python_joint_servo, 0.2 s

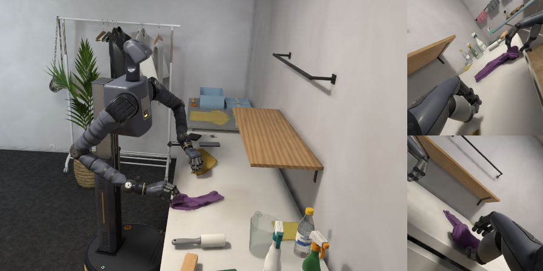R joints -46 -3 9 113 -45 26 44, 329 -229 141, 74 13 -66, 65 12 75, 39, tips 15 21 124, 21 74 125, 4 77 125, -13 76 122, -27 78 109. L joints 31 56 -84 120 -22 -24 71, 381 57 158, 27 -29 -92, -62 68 -39, 0, tips 11 -42 122, 21 -48 125, 3 -51 126, -13 -51 122, -27 -53 109. Torso joints 752. Base. Camera 683 -1699 1042, -14 93 -35, 98 17 6
right.servo_j([-0.806, -0.044, 0.154, 1.980, -0.794, 0.456, 0.772])
right.gripper.move(0.039)
right.move_thumb(0.015, 0.021, 0.124)
right.move_index(0.021, 0.074, 0.125)
right.move_middle(0.004, 0.077, 0.125)
right.move_ring(-0.013, 0.076, 0.122)
right.move_little(-0.027, 0.078, 0.109)
left.servo_j([0.535, 0.973, -1.465, 2.103, -0.390, -0.421, 1.238])
left.gripper.move(0.000)
left.move_thumb(0.011, -0.042, 0.122)
left.move_index(0.021, -0.048, 0.125)
left.move_middle(0.003, -0.051, 0.126)
left.move_ring(-0.013, -0.051, 0.122)
left.move_little(-0.027, -0.053, 0.109)
torso.move(0.752)
base.move(0.000, 0.000, 0.000)

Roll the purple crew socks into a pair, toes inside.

right.servo_j([-0.798, -0.046, 0.154, 1.969, -0.793, 0.461, 0.768])
right.gripper.move(0.034)
right.move_thumb(0.015, 0.028, 0.123)
right.move_index(0.021, 0.069, 0.125)
right.move_middle(0.004, 0.075, 0.125)
right.move_ring(-0.013, 0.073, 0.122)
right.move_little(-0.027, 0.074, 0.109)
left.servo_j([0.534, 0.973, -1.465, 2.101, -0.391, -0.420, 1.238])
left.move_thumb(0.011, -0.043, 0.121)
left.move_index(0.021, -0.047, 0.125)
left.move_middle(0.004, -0.049, 0.125)
